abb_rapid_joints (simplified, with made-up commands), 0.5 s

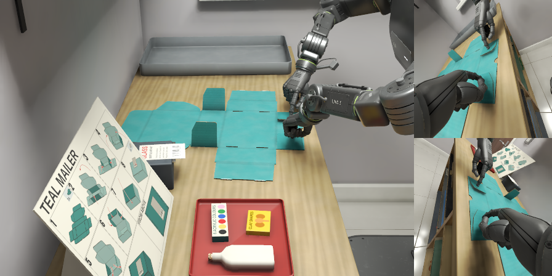R joints 56 60 -86 132 43 -48 30, 380 -111 17, 1 1 -100, 63 78 1, 0, tips 28 66 80, 24 92 102, 4 34 54, -8 32 49, -19 31 46. L joints 75 61 -103 126 56 -36 17, 398 122 19, 0 -2 -100, -51 86 -2, 0, tips 28 -65 80, 24 -88 104, 4 -34 54, -8 -31 50, -19 -31 45. Torso joints 680. Camera 569 1424 719, 5 -88 -46, -100 -5 -3
T_ROB_R: MoveAbsJ [56.1,60.3,-85.6,132.1,42.6,-48.5,29.9], v10, fine, tool0;
T_ROB_R: g_MoveTo 0.0;
T_ROB_R: Set_thumb [27.9,65.6,79.7];
T_ROB_R: Set_index [24.2,91.9,101.9];
T_ROB_R: Set_middle [4.3,33.6,53.6];
T_ROB_R: Set_ring [-8.3,31.6,49.5];
T_ROB_R: Set_little [-18.6,31.2,45.6];
T_ROB_L: MoveAbsJ [74.6,60.9,-103.5,126.4,56.4,-36.4,17.4], v10, fine, tool0;
T_ROB_L: g_MoveTo 0.0;
T_ROB_L: Set_thumb [28.0,-65.0,79.8];
T_ROB_L: Set_index [24.0,-88.3,103.8];
T_ROB_L: Set_middle [4.2,-33.7,53.5];
T_ROB_L: Set_ring [-8.3,-31.3,49.5];
T_ROB_L: Set_little [-18.8,-31.2,45.4];
Set_torso [680.5];

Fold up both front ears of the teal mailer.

T_ROB_R: MoveAbsJ [63.7,70.5,-81.5,138.3,58.6,-50.5,22.1], v150, fine, tool0;
T_ROB_R: Set_index [24.3,92.3,101.9];
T_ROB_R: Set_ring [-8.3,31.6,49.8];
T_ROB_R: Set_little [-18.5,31.2,45.5];
T_ROB_L: MoveAbsJ [83.8,70.2,-100.9,130.5,75.0,-41.4,3.8], v150, fine, tool0;
T_ROB_L: Set_thumb [28.1,-64.8,79.2];
T_ROB_L: Set_index [24.1,-90.6,102.1];
T_ROB_L: Set_middle [4.2,-33.6,54.0];
T_ROB_L: Set_ring [-8.3,-31.6,49.8];
T_ROB_L: Set_little [-18.7,-31.2,45.4];
